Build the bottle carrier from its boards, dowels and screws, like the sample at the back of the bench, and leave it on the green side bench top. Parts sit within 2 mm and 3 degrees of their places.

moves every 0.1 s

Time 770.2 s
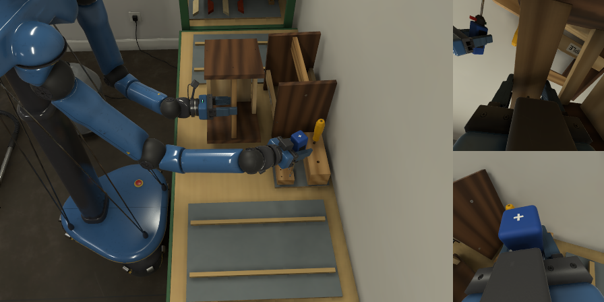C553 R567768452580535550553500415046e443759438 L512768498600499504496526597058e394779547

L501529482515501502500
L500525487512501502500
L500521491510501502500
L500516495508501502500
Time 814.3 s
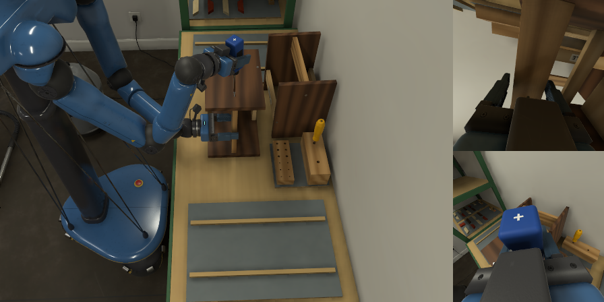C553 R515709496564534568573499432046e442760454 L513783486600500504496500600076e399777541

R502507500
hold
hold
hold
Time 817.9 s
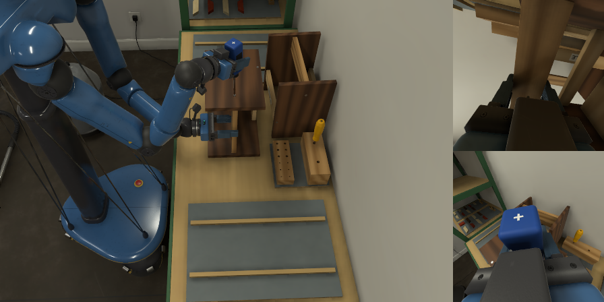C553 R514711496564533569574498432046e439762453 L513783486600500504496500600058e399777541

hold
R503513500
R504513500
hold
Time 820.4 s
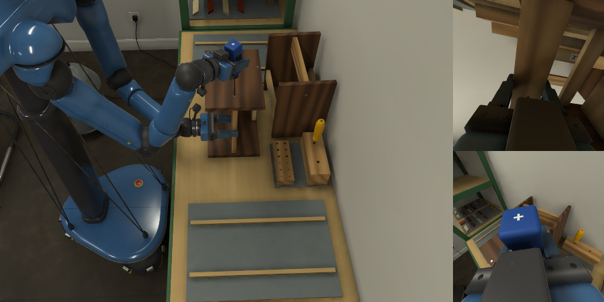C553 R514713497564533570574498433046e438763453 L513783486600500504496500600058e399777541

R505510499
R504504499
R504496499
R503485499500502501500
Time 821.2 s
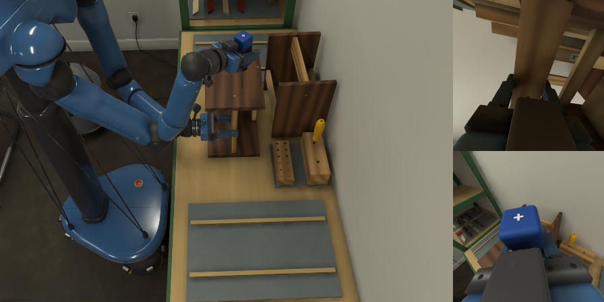C553 R523702494570531564567502426046e447756453 L513783486600500504496500600058e399777541

R547499482507513497500
R550510480506513497500
R551517478505513498500
R549525478504511500500 L502499500499500501500
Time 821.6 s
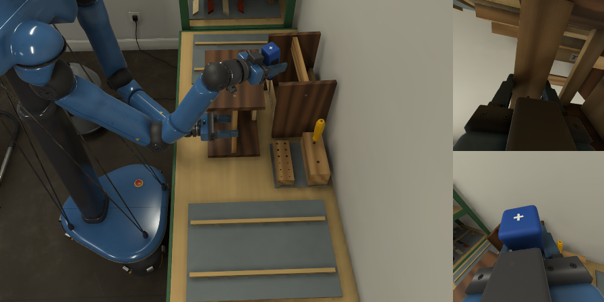C553 R545707485582523552552507415046e447756452 L513783486600500504496500600058e399777541

R546530479503509501500 L502495501497500501500
R543535480501508502500 L502488503494500500500
R540537481500508503500 L501480505490500500500
R537538482499508504500 L499473507487501499500
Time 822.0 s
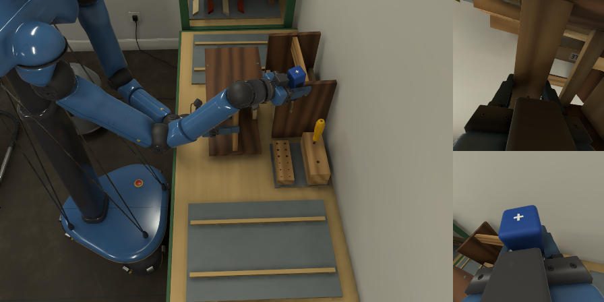C553 R565723477586526543542510410046e448755450 L514778488600501505495508600058e398777542

R535539482499507504500 L498467508484501498500
R534541480498508504500 L498462509481501498500
R534541478497508504500 L498461511480501497500
R534540477495509503500 L499463514480501497500
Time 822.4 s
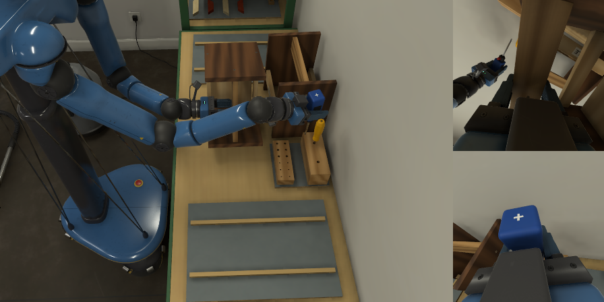C553 R581741468589533532531509405046e452751449 L513764493600502504496533594058e397778544

R533537477494510502500 L499466516480500497500
R527533481494509501500 L498469518480500497500
R520529485494507500500 L498473521480500497500
R512523490495505499500 L498476522480500497500
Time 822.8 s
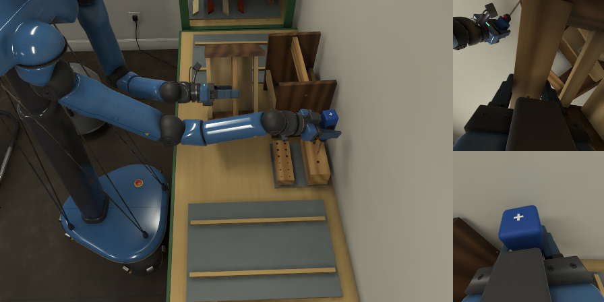C553 R592756460592536518519501402046e458744449 L513752502600502503497560580058e396778547

R506516494497503499500 L497479523481499498500
R501510497 L497483523482499498500
R499504499 L498486523483499498500
R499501500 L498488523484500498500
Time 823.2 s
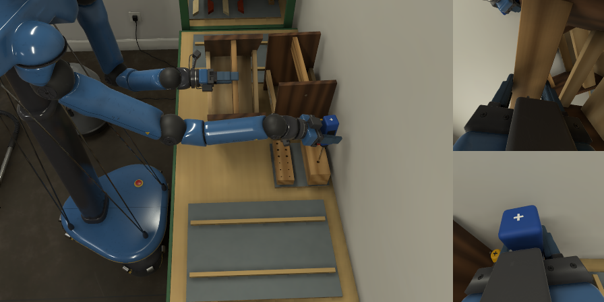C553 R593760459592535516517500402046e459743449 L513746512600501503497582557058e394779550

R499500500 L498490523485500499500
L498492522486499499500
L497493520486499498500
L496494517487500498500
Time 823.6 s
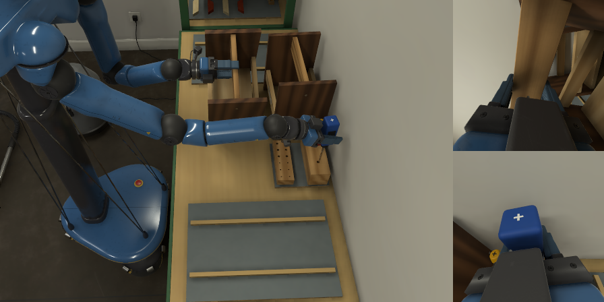C553 R594761459592536516517500402046e459743449 L513746521600502503497594534058e390779553

L495496515488500498500
L495501513489499498500
L496503509489499498500
L497504506491500498500
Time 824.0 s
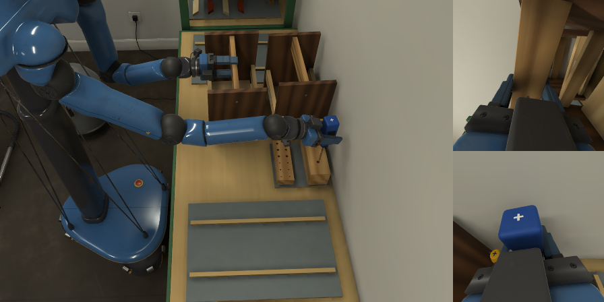C553 R594761459592535516517500402046e459743449 L513749527600501503499599510058e387780555

L497505503492500499500
L497505502495500499500
L497504500496500499500
L497504500497500499500
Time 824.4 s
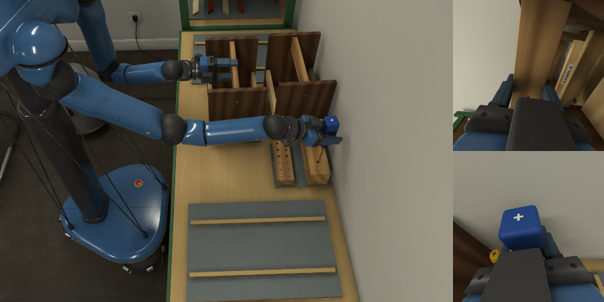C553 R594761459592536516517500402046e459743449 L513753528600501503499600501058e385780556

L496504500
L496503500
L497502500500500499500
L498502500
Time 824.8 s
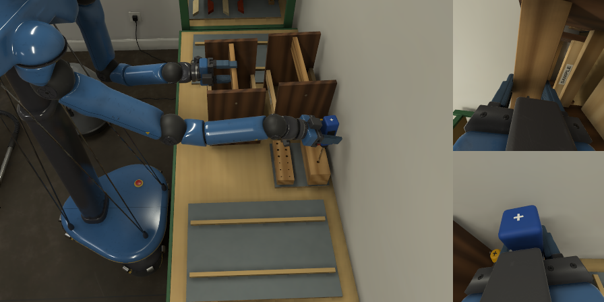C553 R593761459592535516517500402046e459743449 L512755528600500503500600500058e384780557

L499503500
hold
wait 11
L499498500500500500500
hold
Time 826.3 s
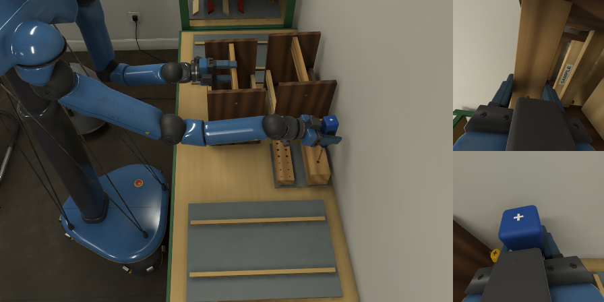C553 R593761459592535516517500402046e459743449 L512755528600500503500600500058e384780557

hold
hold
hold
L498497500
hold
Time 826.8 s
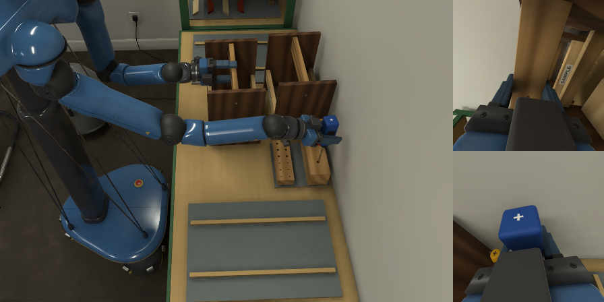C553 R593761459592535516517500402046e459743449 L512755528600500503500600500058e384780557

hold
R498498500 L498499500500500500530
R498500499
R498503499
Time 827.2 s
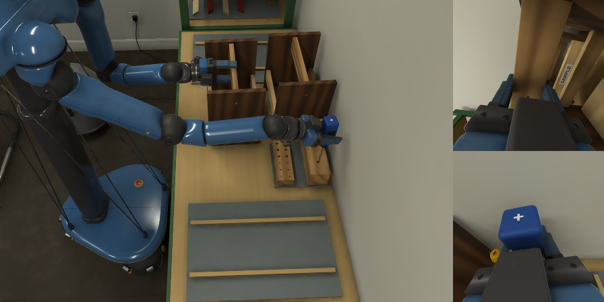C553 R593761459592535516517500402046e459743449 L512755528600500503500600500058e384780557

R498506499
R499509500
R499513500
R499516500 L496503500
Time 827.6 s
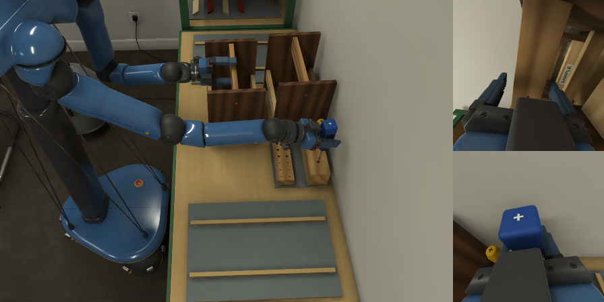C553 R593765459592535516517500402046e459743449 L512755528600500503500600500088e384780557

R499520500 L492505500
R499519500 L484503499
R499518500 L477499499
R499515500 L475496499
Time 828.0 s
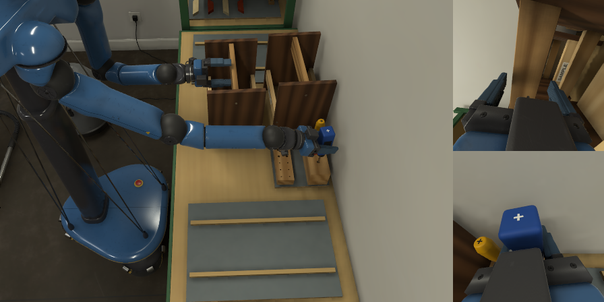C553 R593775459592535516517500402046e460742449 L505756527600500503500600500088e378779560

R499511500 L477495500
R500507500 L484495500
R500504500500500500524 L492495500
L497497499
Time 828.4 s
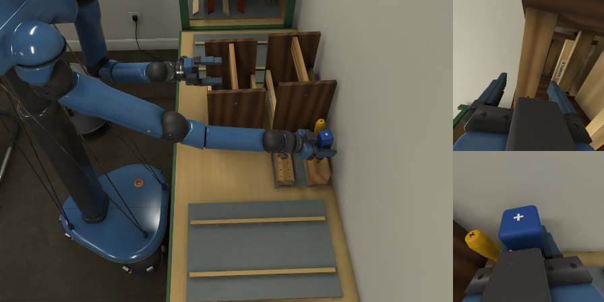C553 R593779459592535516517500402046e461740449 L498754527600500503500600500088e373779563

hold
L499498500
hold
hold
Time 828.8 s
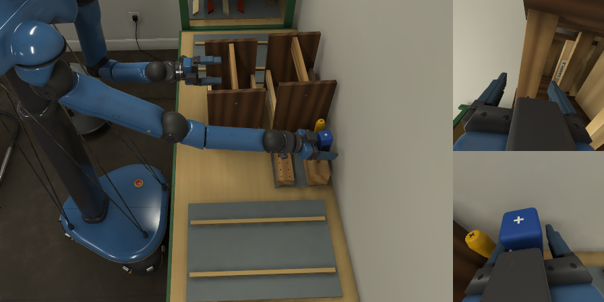C553 R593778459592535516517500402070e461740449 L498753527600500503500600500088e374779563

hold
hold
L500500500
R496500499
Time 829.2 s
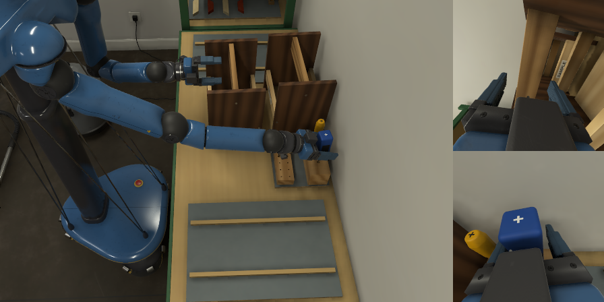C553 R593778459592535516517500402070e461740449 L498754527600500503500600500088e374779563

R491499498
R484499496
R477499494
R470500492
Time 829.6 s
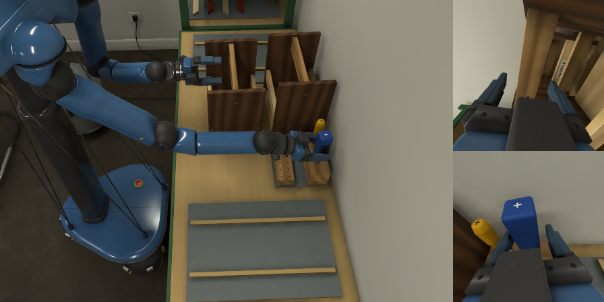C553 R585778457592535516517500402070e453750449 L498754527600500503500600500088e374779563

R465498490
R462495487
R462491483
R461487478
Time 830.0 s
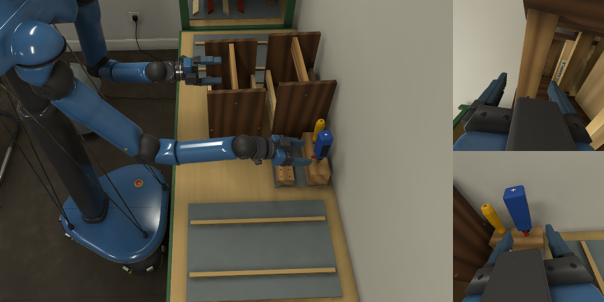C553 R568776450592535516517500402070e437764446 L498754527600500503500600500088e374779563

R460484475
R464484475
R471486478
R480489485
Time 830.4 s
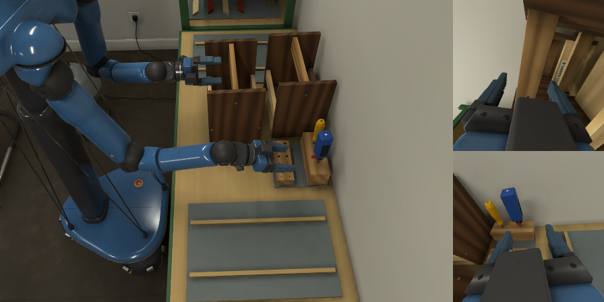C553 R553770440592535516517500402070e424771443 L498754527600500503500600500088e373779563

R488493491
R495497495
hold
hold
hold
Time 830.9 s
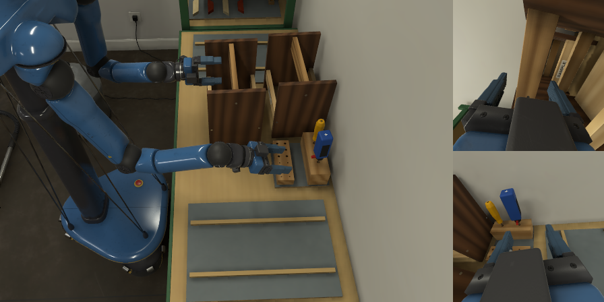C553 R551769439592535516517500402070e422772443 L498754527600500503500600500088e373779563

hold
L496500500
L491500500
L484499499
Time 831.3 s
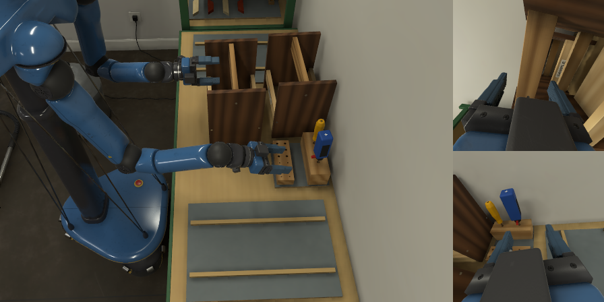C553 R551769439592535516517500402070e422772443 L496754527600500503500600500088e372779564

L477500499
L471500499
L467500499
L469499499
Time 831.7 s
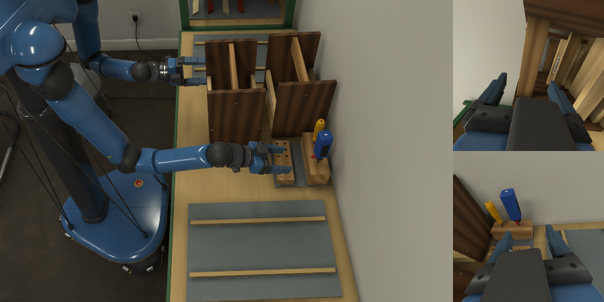C553 R551768439592535516517500402070e422772443 L482754527600500503500600500088e365776572

L475499499
L483500499
L490500500
L495500500
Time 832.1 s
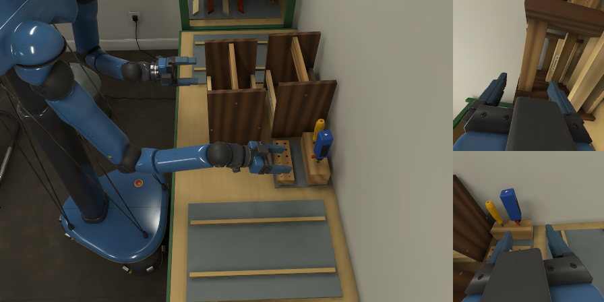C553 R551768439592535516517500402070e422772443 L476754527600500503500600500088e362774578

hold
hold
hold
hold
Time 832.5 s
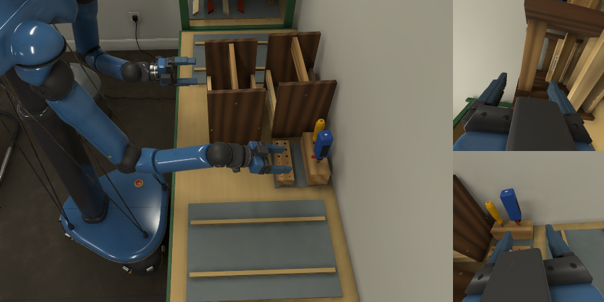C553 R551768439592535516517500402070e422772443 L476754526600500503500600500088e362774579

hold
hold
hold
hold
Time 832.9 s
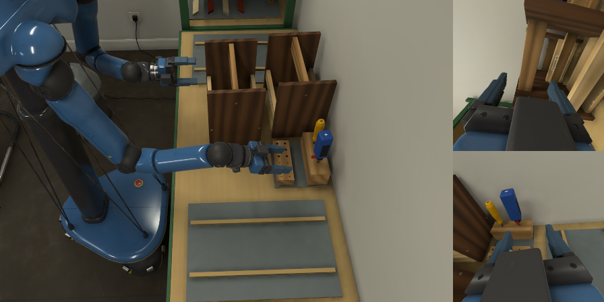C553 R551768439592535516517500402070e422772443 L476754526600500503500600500088e362774579

done
